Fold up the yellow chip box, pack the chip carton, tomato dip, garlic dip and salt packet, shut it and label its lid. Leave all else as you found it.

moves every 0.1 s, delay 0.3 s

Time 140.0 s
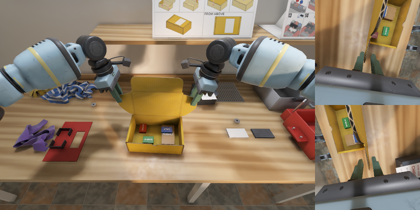C546 R534598351476597501501500600019e599545293 L462599355524597498492500400013e402551294 E500546

hold
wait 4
R500500498500504500500 L500500499499496500500
R499500495500512500500e506495497 L500500496499488500500
R499500493500517500500 L501501494500483500500
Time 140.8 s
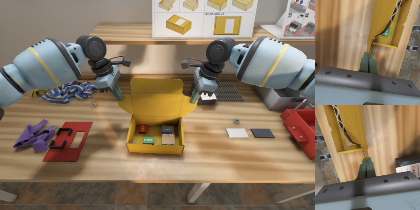C546 R534598351476597501502500600002e599545293 L462599355524597499492501400001e402551294 E500546

R498500492500518500500 L501501493500481500500e489497495
R497500493500519500500 L502501492499481500500
R497500494500519500500 L502501493499481500500
R496500494500519500500 L503501493499481501500
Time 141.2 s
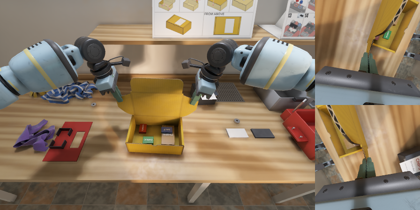C546 R534598349476597505521500598002e601544292 L462599353524597503511501401001e399551293 E500546

R495499494500519500500 L503501493499481501500
R495499494500519500500e500494500 L504501493499481501500
R494499494500519500500e498493501 L504501494499481501500
R494499495500519500500e498495501 L504501494499481501500
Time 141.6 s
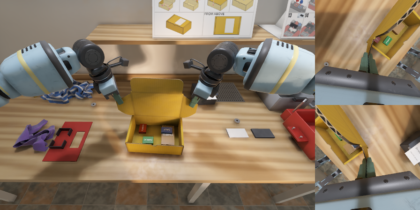C546 R533598346479597512548500588002e604543291 L462598350523597510539500408001e395550291 E500546

R493499496500518500500e496496502 L505501494499481501500
R493499496500518500500 L506501494499482501500
R493499496500519500500 L506501495499482500500
R492499496501519500500 L506501495499482500500
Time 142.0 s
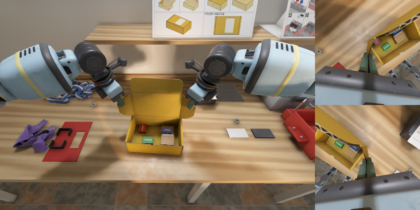C546 R531598343483597517571500570002e604541290 L464598347519597516564500423001e393549290 E500546

R492499497500518499500 L507500495500481501500
R492499498500518500500 L507500496499481501500e508495505
R492499498500519500500 L508500497499482500500
R492499498501519500500e487495506 L508501497500482500500
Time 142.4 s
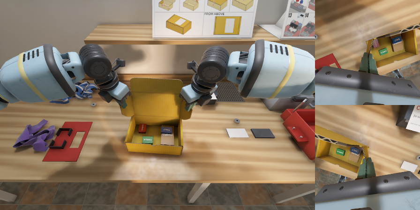C546 R528598341489597521589500547002e602540291 L466598345514597521583500445001e394549291 E500546

R491499499501518499500e488494505 L508501497500482500500
R491499499500518499500e486496506 L508500498499482500500
R491499500500518500500e486498506 L508500499499482500500
R491500500501518500500e486498505 L508501499500482500500
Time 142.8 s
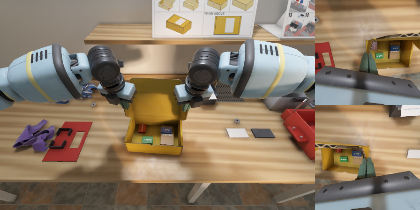C546 R526598340495597524598500519002e598538293 L469598343507597524596500471001e398548292 E500546

R492500500502517500500 L508501498501483500500
R493502496506512500500 L506503495505488500500
R496506490513505499500 L503507490512495500500
R497508486518500499500 L501510486517500499500
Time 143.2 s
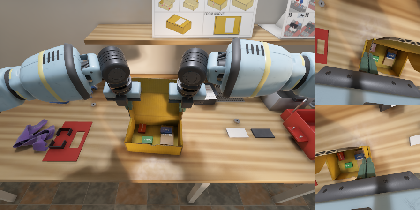C546 R523598340501597524600500494002e592537296 L472599343501597525600500496001e402547295 E500546

R497509485519499499500 L500511485518501499500
R497511486519499499500 L500512486518501500500
R498512488519499499500e497507502 L501513487519501500500
R498512488519498499500e492510503 L501514487519502500500
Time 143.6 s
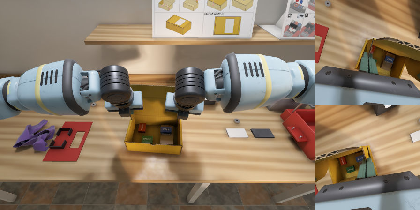C546 R521601336505590544598503483002e592538296 L473602338499589545600497508001e400550294 E500546

R498513488519498499500e490514504 L500514488518502501500
R498513489518496498500 L499514490517504502500
R500513490517493495500 L498514492516507505500e499513497
R501513492516492494500 L497514494516507506500e500512498
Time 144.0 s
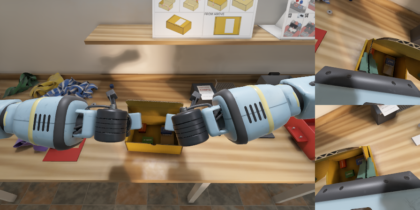C546 R521607330507573567599505484002e591542297 L473607333501573568600494506001e396556291 E500546

R500515493517493495500 L498515494517506505500e503517497
R499512494514495496500 L499512496513504504500
hold
L501502500
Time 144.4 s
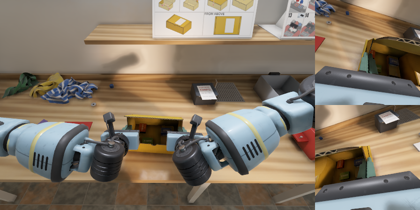C546 R522612327506554584600501493002e586548298 L471613329504553585600498496001e395563289 E500546

L501500500500500502500
hold
hold
R498500499500498500518
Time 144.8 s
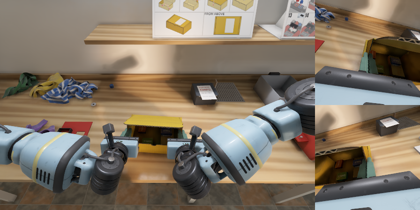C546 R523615326505546589600499495002e583552299 L471615328505545589600500494001e396567288 E500546

hold
hold
L500500502
R501497495
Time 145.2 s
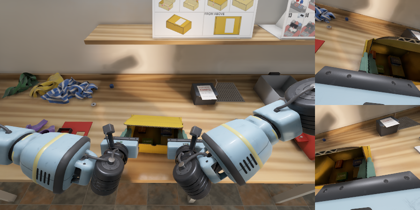C546 R522615325504546589600499495009e583552299 L471615328505545589600501494001e396567288 E500546

R502491483e497499500 L500500501
R510489478e504497499
R525492481e518495494
R535496491499499499500e533489490
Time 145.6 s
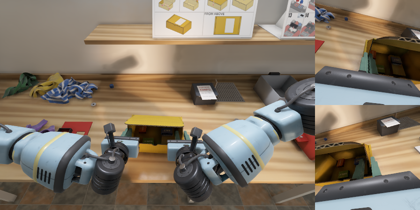C546 R522614323504546589600499496020e583552299 L471615328505546589600501494001e396567288 E500546

R537499502496497497500e546488482
R529501511492495495500e548489478
R515501519489493493500e536487481
R505501524487492492500e521483488
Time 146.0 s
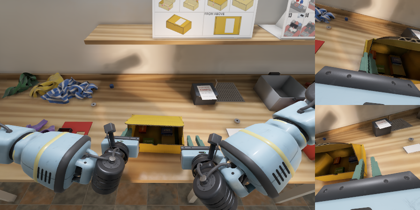C546 R533611317503547588600498498020e591549296 L471615328505546589600502494001e396566288 E500546

R501499525487492492500
R501499524487491492500
R501499524487491492500
R501499524486492492500
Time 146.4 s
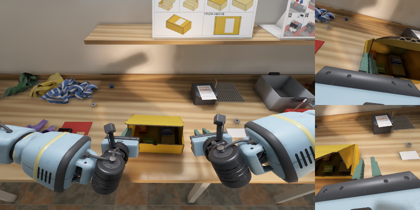C546 R539611324500559580599489508020e607543289 L471615328505546589600502494001e396567288 E500546

R501499524486492492500
R502499523487491492500e495487501
R503499523487491492500e492492503
R503499523487491492500
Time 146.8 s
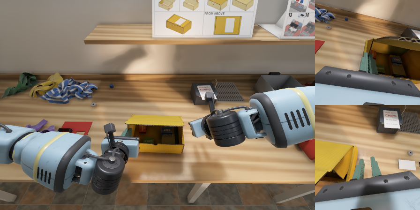C546 R540610335499575567595480524020e607533288 L471615328505546589600502494001e396567288 E500546

R503499523487492492500
R501499517489494494500
R500499508
R501499501499499499500
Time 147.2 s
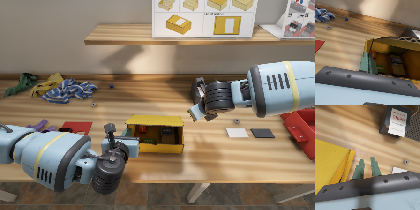C546 R541610347501587548587476543020e603528289 L471616328505546589600502494001e396567288 E500546

hold
R500500500
R495503504499496499480
R486507509496489497500
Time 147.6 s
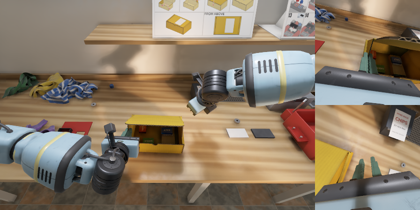C546 R541609350502591542584476548020e599527291 L471616328505546589600502494001e396567288 E500546

R480510513494484495500
R479511514493483495500
R479510514493483495500
R479510514493483495500
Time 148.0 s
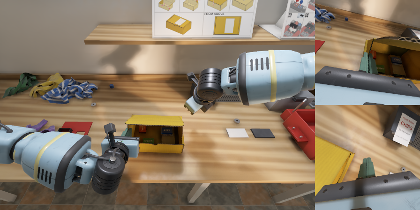C546 R538611352501592540580475555000e596528293 L471616328504546589600502494001e396567288 E500546

R479511514494483494500
R478512513494482494500e468514509
R475512510494482495500e466515508
R473514507494483496500e465518506
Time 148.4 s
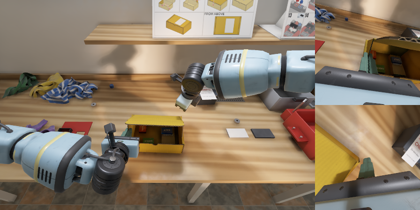C546 R528616359500596528558477578000e585533298 L471616328504546589600502494001e396567288 E500546

R469515504495483496500
R464518499496482497500
R461520495496482497500
R462519493496483497500
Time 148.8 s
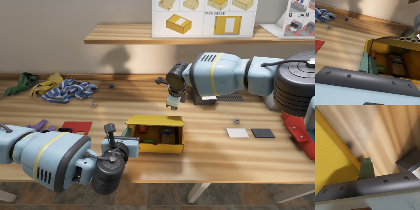C546 R517621363500598519533482592000e570540301 L471615328504546589600502494001e396567288 E500546

R471515490497487498500
R485508487499494499500
R496502489
R499500494
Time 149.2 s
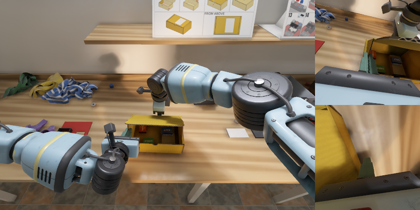C546 R502629361501599513510487599000e552551301 L471615328505546589600502494001e396567288 E500546

R499501497
hold
hold
L500500502500499500518
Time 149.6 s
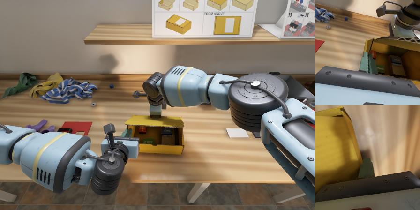C546 R498631357501599512504488599000e551552301 L471615328505546589600502493001e396567288 E500546

R499501498501499500500
hold
hold
L499497494
L497491483
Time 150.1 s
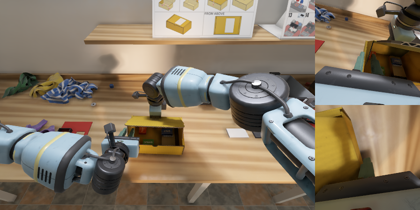C546 R498631357500599512504488599000e551552301 L472615328504546589600501494019e396567288 E500546

L489489479e489496494
L476492483e477491488
R500504503504500500500 L465496490e465488479
R500510506510500499500e502496501 L457500495e457487470
